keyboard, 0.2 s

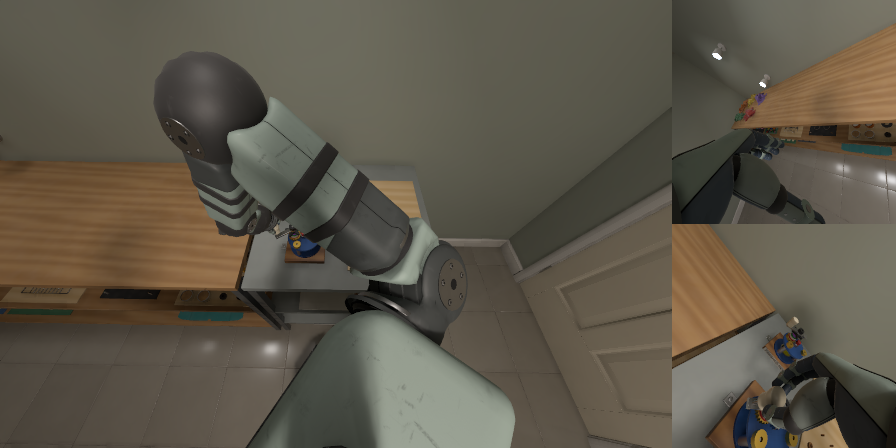R -184 556 378, 0 100 0, 2 0 100, 20, tips 12 22 104, 20 54 106, 5 55 105, -8 36 47. L -532 312 -29, 0 100 0, 81 0 -59, 81, tips 13 10 103, 18 -89 104, 3 -89 105, -11 -90 102. Base. Head -54 55. Camera 734, 0 82 57, 100 0 0

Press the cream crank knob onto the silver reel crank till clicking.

R> a1 f2 w1 k2 x15
